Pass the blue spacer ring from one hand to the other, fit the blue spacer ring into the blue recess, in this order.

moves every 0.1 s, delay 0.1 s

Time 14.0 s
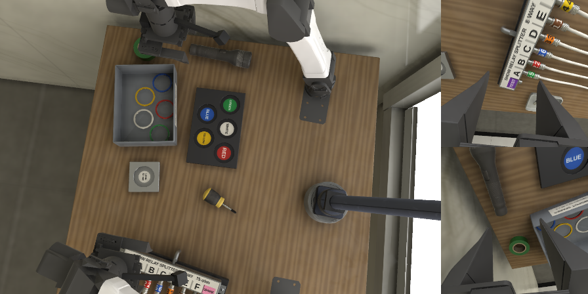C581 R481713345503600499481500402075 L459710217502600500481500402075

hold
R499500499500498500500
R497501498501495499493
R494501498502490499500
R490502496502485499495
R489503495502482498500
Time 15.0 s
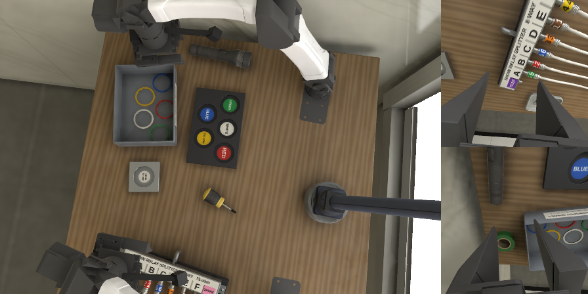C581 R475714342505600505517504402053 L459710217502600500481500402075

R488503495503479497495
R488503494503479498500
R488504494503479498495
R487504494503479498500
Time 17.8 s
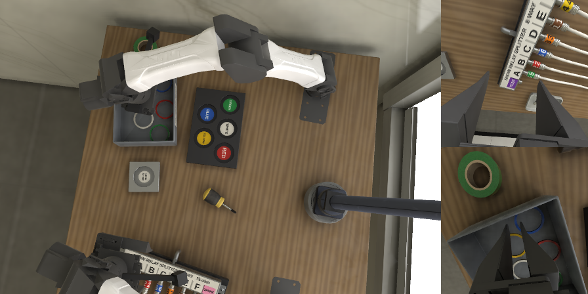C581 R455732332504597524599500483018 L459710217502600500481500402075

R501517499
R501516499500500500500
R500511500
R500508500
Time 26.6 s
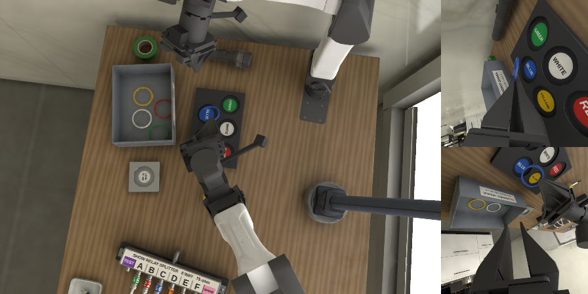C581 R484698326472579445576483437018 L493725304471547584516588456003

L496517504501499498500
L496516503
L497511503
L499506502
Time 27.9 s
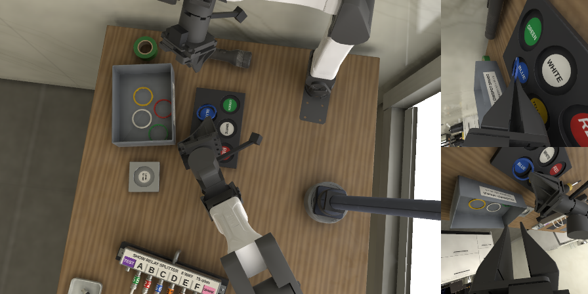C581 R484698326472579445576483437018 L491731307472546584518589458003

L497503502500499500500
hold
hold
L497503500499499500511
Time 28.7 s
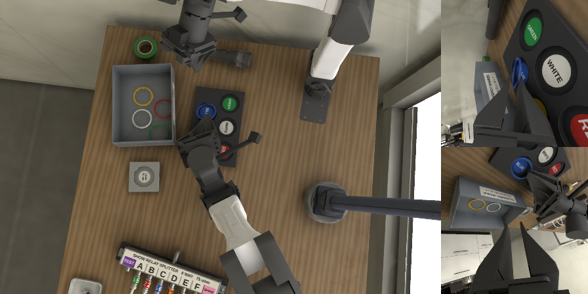C581 R484698326472579445576483437018 L491731308471545584518589458014

L499504501
L499505502499500500509
L498504503
L500501504500500500510
L499500503
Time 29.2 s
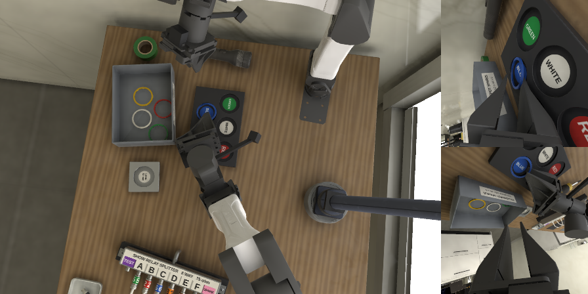C581 R484698326472579445576483437018 L491731309472545585518589458028

hold
L500502496
L500499493500499500500
L503499491
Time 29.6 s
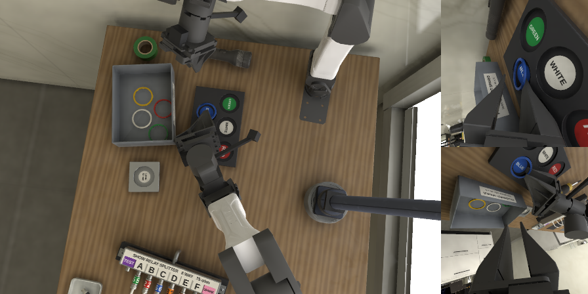C581 R484698326472579445576483437018 L490731309471545584518589458028

L504498491500500501500
L503499492
L502499493499500500500
hold
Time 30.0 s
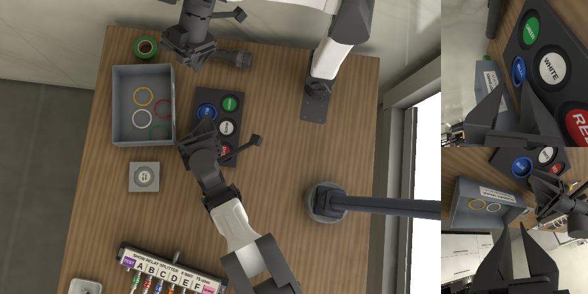C581 R484698326472579445576483437018 L491730306471545585517589459028

hold
hold
L498495500
L498491500
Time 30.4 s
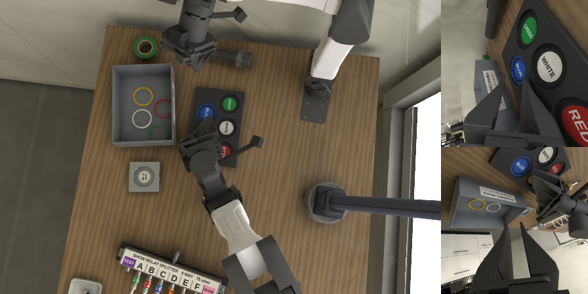C581 R484698326472579445576483437018 L492730305471545584518589458028

L499484500
L500476497501500501509
L502468490501500501500
L506464483500500500504
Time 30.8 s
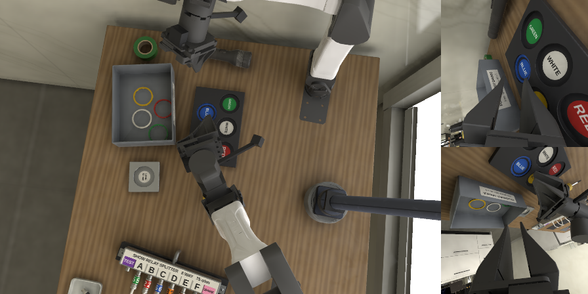C581 R484698326472579445576483437018 L492724304471545584518589458037

L507469482
L506478486
L503490491
hold
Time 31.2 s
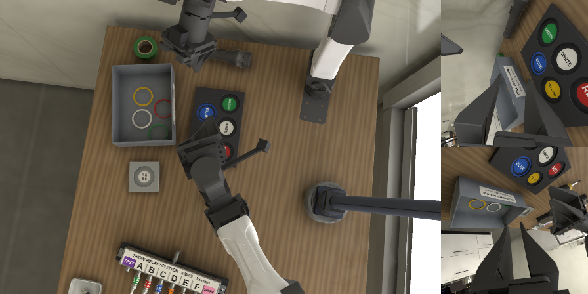C581 R484698326472579445576483437018 L494713299471545584518589458041

hold
hold
hold
hold
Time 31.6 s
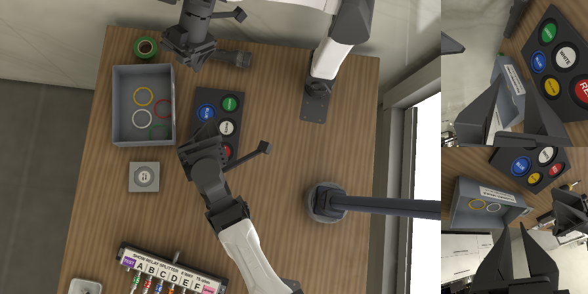C581 R484698326472579445576483437018 L494713299471546584518589458041

hold
hold
hold
hold
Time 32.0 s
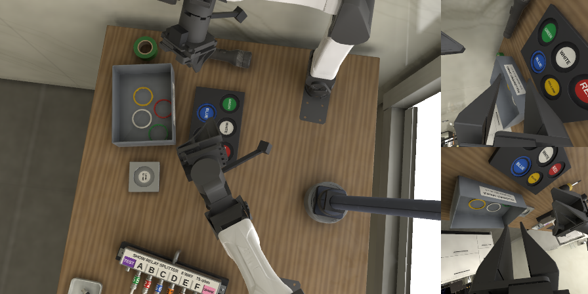C581 R484698326472579445576483437018 L494713299471546584518589458041

hold
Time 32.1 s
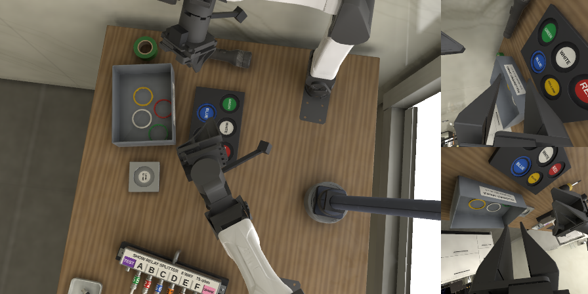C581 R484698326472579445576483437018 L494713299471546584518589458041

hold
hold
hold
hold
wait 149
done
